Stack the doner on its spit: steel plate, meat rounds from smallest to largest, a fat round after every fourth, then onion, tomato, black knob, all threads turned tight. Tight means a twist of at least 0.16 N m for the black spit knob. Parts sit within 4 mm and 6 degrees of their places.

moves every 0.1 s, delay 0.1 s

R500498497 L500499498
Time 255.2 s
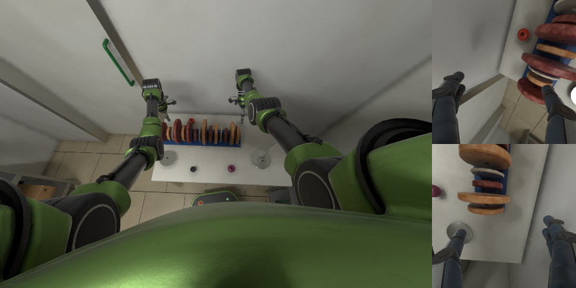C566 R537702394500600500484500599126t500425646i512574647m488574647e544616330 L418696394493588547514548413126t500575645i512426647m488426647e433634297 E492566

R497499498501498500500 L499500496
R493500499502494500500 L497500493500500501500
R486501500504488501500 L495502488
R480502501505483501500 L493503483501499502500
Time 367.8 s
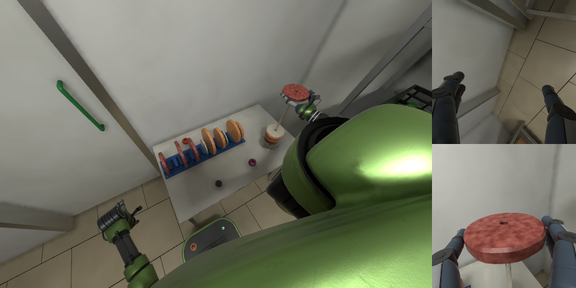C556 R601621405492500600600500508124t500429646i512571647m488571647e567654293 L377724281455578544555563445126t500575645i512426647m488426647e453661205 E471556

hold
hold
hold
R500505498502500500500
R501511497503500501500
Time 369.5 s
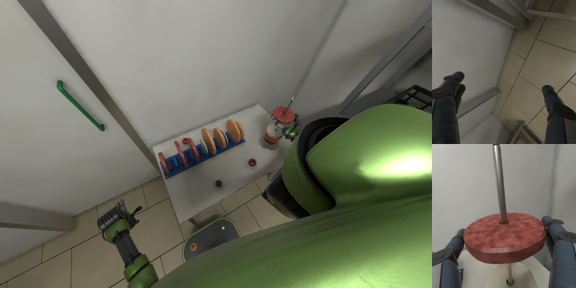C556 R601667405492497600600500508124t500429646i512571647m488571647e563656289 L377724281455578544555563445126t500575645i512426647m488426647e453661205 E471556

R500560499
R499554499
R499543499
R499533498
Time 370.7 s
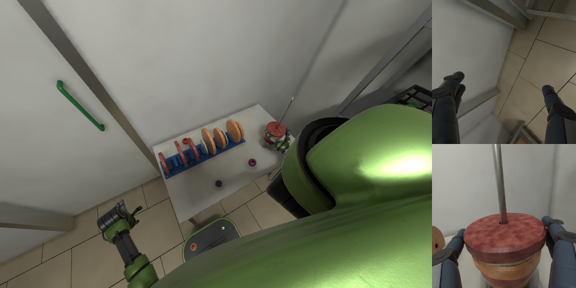C556 R601695405492497600600500508124t500429646i512571647m488571647e571652298 L377724281455578544555563445126t500575645i512426647m488426647e453661205 E471556

R501499478501500499500t500499500i500500501m500500501
R501498462501499496500t500498500i500502500m500501500
R501497452501497492500t500496500i500503500m500503500
R497494452500494486500t500492498i500507497m500507497
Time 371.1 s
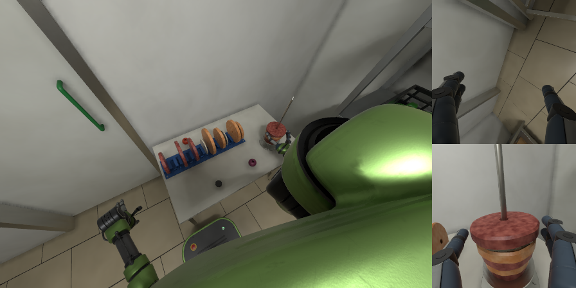C556 R601694395491497600600497509126t500427646i512573647m488572647e567655290 L377724281455578544555563445126t500575645i512426647m488426647e453661205 E471556

R493493461500492481500t500489495i500510495m500510495
R488492471499490478500i500508495
R485492479499490477500
R482492485498489477500
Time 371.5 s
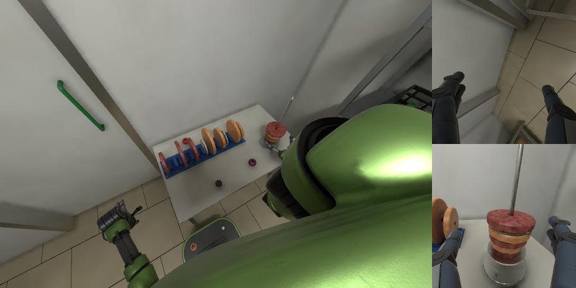C556 R598692385481501598595474519126t500417641i512581642m488581643e562658283 L377724281455578544555563445126t500575645i512426647m488426647e453661205 E471556

R480493490498489477500m500501499
R478494494498489477500
R477494498498489478500
R476495501498489478500
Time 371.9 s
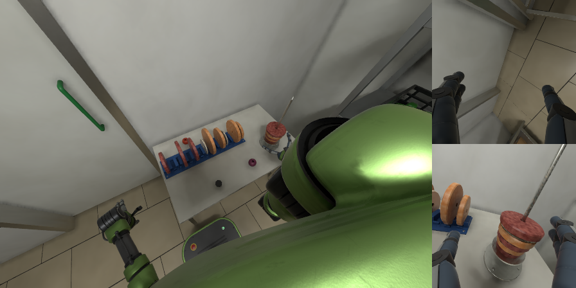C556 R591691382470509595582451530126t500417641i512582642m488582642e557660280 L377724281455578544555563445126t500575645i512426647m488426647e453661205 E471556

R475495504497489478500
R474496507497489477500
R473497509497489477500
R472499511498489478500
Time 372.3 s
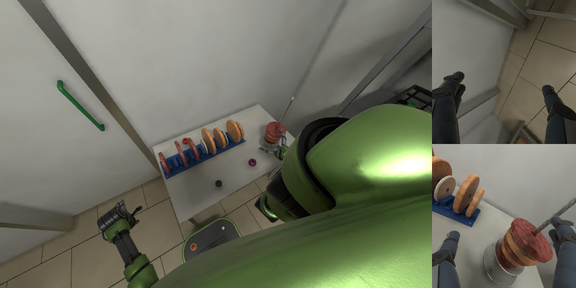C556 R581690385462523590559432543126t500416641i512582642m488582642e554660280 L377724281455578544555563445126t500575645i512426647m488426647e454661205 E471556

R472499513498488478500
R471501515498488478500
R471501517498488477500
R470503519498488477500
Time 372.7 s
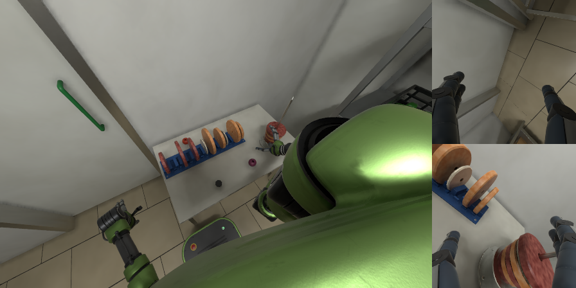C556 R573691389457533584537422550126t500416641i512582642m488582642e552660281 L377724281455578544555563445126t500575645i512426647m488426647e454661205 E471556

R470504520498488478500
R469506521498489478500
R469507522498489478500
R468509523498488478500
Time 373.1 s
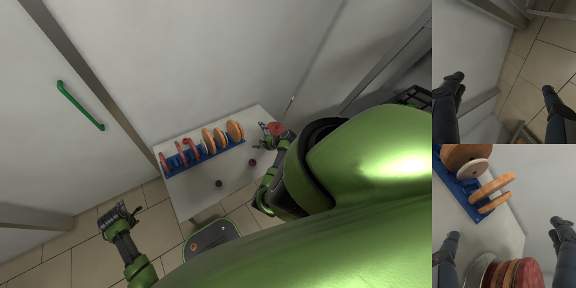C556 R563693396457546578510417555126t500416641i512582642m488582642e550660285 L377724281455578544555563445126t500575645i512426647m488426647e454661205 E471556

R468511525498488478500
R467514526497488478500
R467517527497488479500
R468523530497490483500
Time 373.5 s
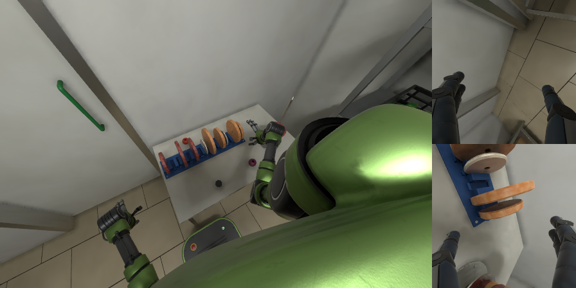C556 R552698404459559570481420556126t500416641i512582642m488582642e548658292 L378724281455578544555563445126t500575645i512426647m488426647e454661205 E471556

R471529533498493487500
R476530531
R482526527
R487521522
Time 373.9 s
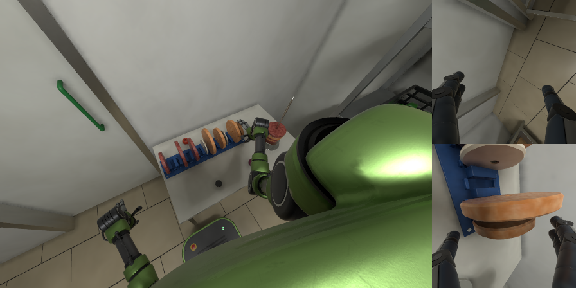C556 R543708414462564567469423556126t500416641i512582642m488582642e547655302 L378724281455578544555563445126t500575645i512426647m488426647e454661205 E471556

R490516517
R494510510
hold
R499500501
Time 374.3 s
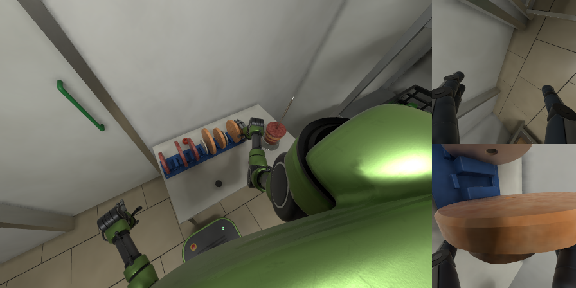C556 R541713419462564567469423556126t500416641i512582642m488582642e546653306 L378724281455578544555563445126t500575645i512426647m488426647e454661205 E471556

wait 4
R500499499
hold
R501499500
hold
hold
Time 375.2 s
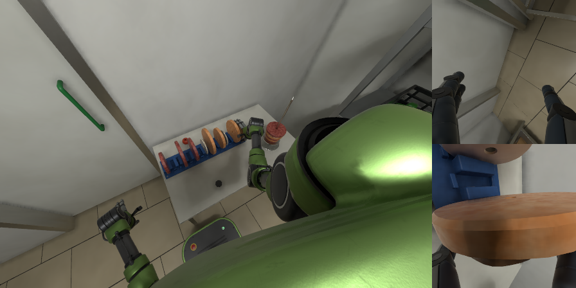C556 R541712420462564567469423556126t500416641i512582642m488582642e546653307 L378724281455578544555563445126t500575645i512426647m488426647e454661205 E471556

R500499499
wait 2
R499499498t500503501
Rt500508504i500495502m500495502
Rt500502501i500499500m500499500
R499499499t500507503i500495502m500495502
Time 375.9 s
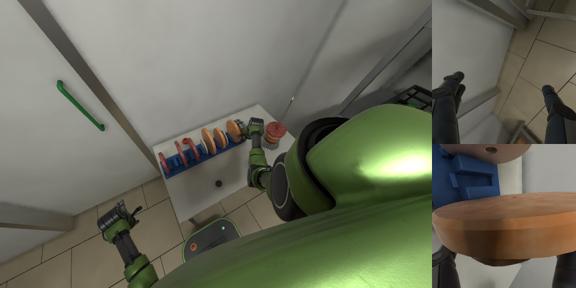C556 R541713419462564567469423556126t500422643i512580643m488580643e546653307 L378724281455578544555563445126t500575645i512426647m488426647e454661205 E471556

Rt500513505i500491504m500491504
Rt500517506i500488505m500488505
R500499499t500495498i500502500m500502500
Rt500492497
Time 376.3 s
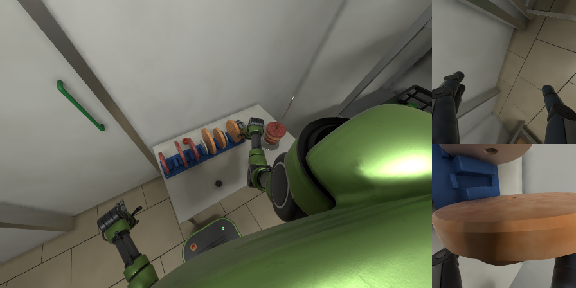C556 R540713419462564567469423556126t500426645i512577644m488577644e546653307 L378724281455578544555563445126t500575645i512426647m488426647e454661205 E471556

Rt500491496i500503499
Rt500507501i500498502m500497502
Rt500512503i500489503m500489503
Rt500510503i500488503m500488503
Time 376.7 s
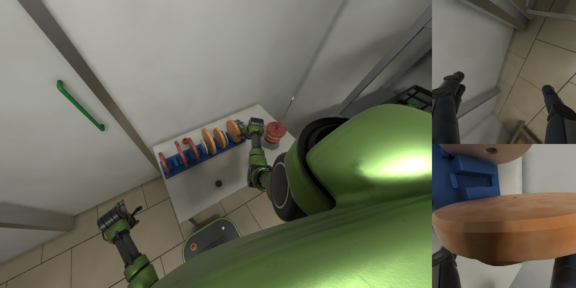C556 R540713419462564567469423556126t500426644i512577645m488577645e546653307 L378724281455578544555563445126t500575645i512426647m488426647e454661205 E471556

Rt500504502i500497501m500501500
Rt500512504i500496502m500497502
Rt500520506i500491504m500491504
R500496499t500523506i500484506m500484506
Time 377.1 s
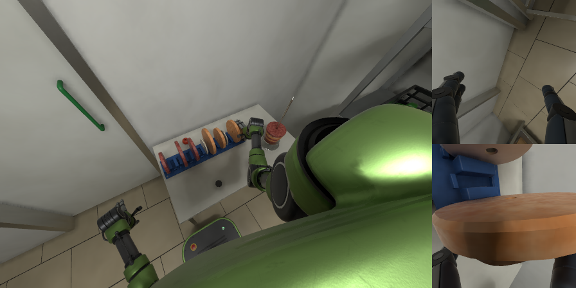C556 R540713419462564567469423556126t500428645i512577645m488578644e546653307 L378724281455578544555563445126t500575645i512426647m488426647e454661205 E471556

R501487498t500521505i500483506m500483506
R503474496
R508459496501503503500t500519503i500495502m500478507
R513447496502505507500t500515502i500495502m500480506
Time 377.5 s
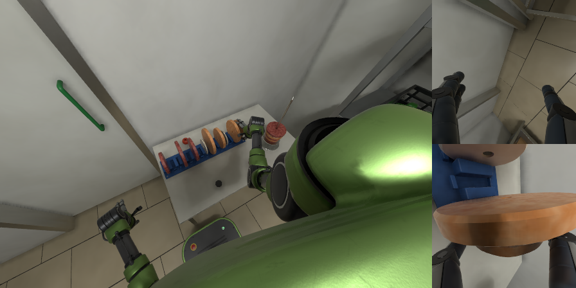C556 R541706419462564567469423556108t500441649i512562650m488570648e547654305 L378724281455578544555563445126t500575645i512426647m488426647e454661205 E471556

R520443497502509512500t500506499i500498500m500488503
R524442499503512517500t500504499i500496500m500499500
R527442501503513519500t500505499i500496499m500499499
R523453501503511517500t500489497i500507496m500508496
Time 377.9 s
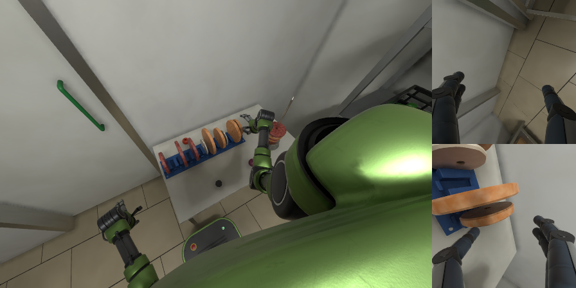C556 R549687419461556573489418557090t500451648i512558651m488558651e550654304 L378724281455578544555563445126t500575645i512426647m488426647e454661205 E471556

R515470500i500507496m500507496
R506487499502503505500i500505497m500505497
Ri500500499m500500499
Rt500502500m500499500
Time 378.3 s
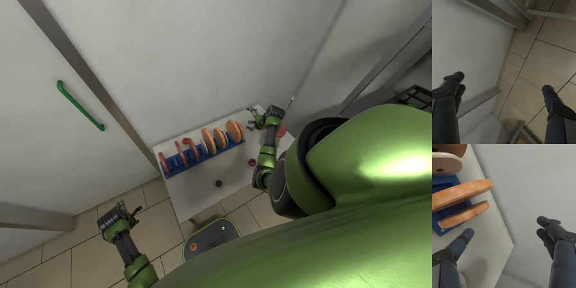C556 R552680419461551577500417555108t500438646i512563647m488563647e552654304 L378724281455578544555563445126t500575645i512426647m488426647e454661205 E471556

R500499499500500500500t500499500m500498500
hold
hold
hold
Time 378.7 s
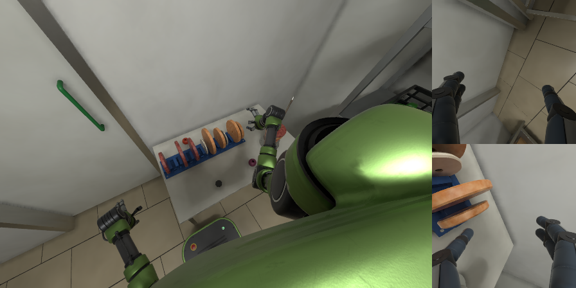C556 R552680419461551577500417555107t500438646i512562647m488562647e552654304 L378724281455578544555563445126t500575645i512426647m488426647e454661205 E471556

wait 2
Rt500503501i500498500m500499500
Rt500523507i500495503m500495503
Rt500550507i500467508m500468508
Rt500573498i500455508m500455508
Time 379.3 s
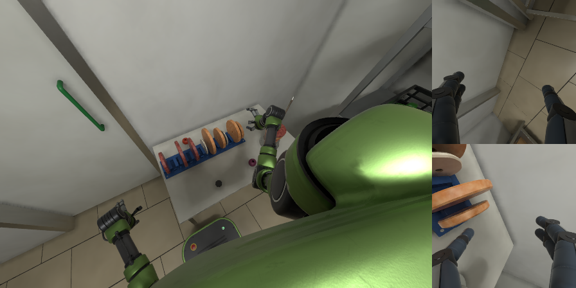C556 R552680419461551577500417555094t500449650i512560648m488559648e552654304 L378724281455578544555563445126t500575645i512426647m488426647e454661205 E471556

Rt500582478i500452504m500453504
Rt500560476i500474502m500474502
Rt500534480m500489500
Rt500517489
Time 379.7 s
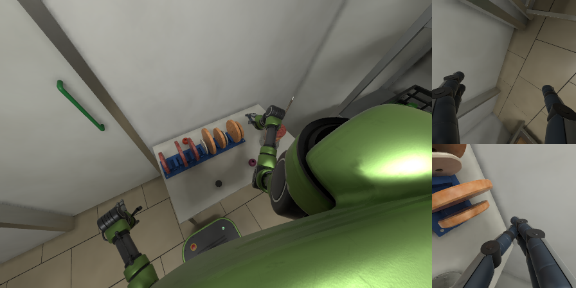C556 R552680419461551577500417555000t500521644i512523657m488523657e552654304 L378724281455578544555563445126t500575645i512426647m488426647e454661205 E471556

Rt500513491i500491499m500491499
Rt500493503i500492499
Rt500495503
Rt500495502
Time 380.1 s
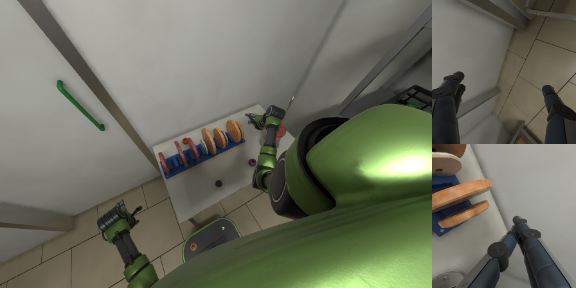C556 R552680419461551577500417555000t500517646i512521657m488521657e552654304 L378724281455578544555563445126t500575645i512426647m488426647e454661205 E471556

Rt500494502
hold
Rt500494502
Rt500494501
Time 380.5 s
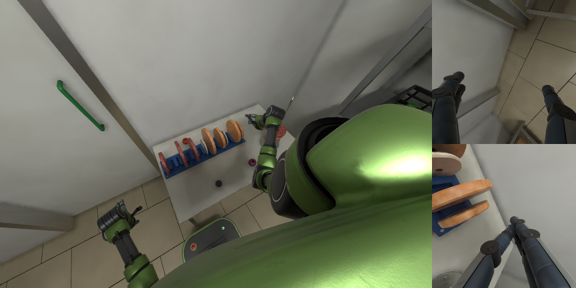C556 R552680419461551577500417555000t500513647i512518657m488518657e552654304 L378724281455578544555563445126t500575645i512426647m488426647e454661205 E471556

Rt500494501
Rt500494501
Rt500494501
Rt500494501
